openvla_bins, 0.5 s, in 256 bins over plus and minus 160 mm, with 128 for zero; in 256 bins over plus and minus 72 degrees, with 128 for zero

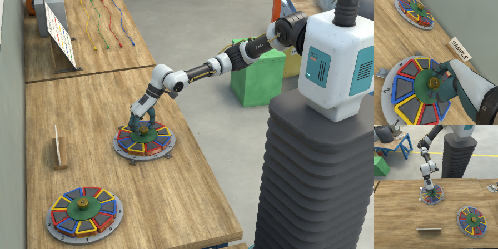R -166 16 1789, 0 82 58, -83 32 -45, 40, tips 15 19 124, 24 74 126, 6 74 125, -10 40 66, -21 39 59. Base. Camera 1093, 0 -82 -57

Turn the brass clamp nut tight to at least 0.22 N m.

127 128 128 128 74 90 106 128 128 128 128 128 128 128 128 128 128 128 128 128 128 128 128 128 128
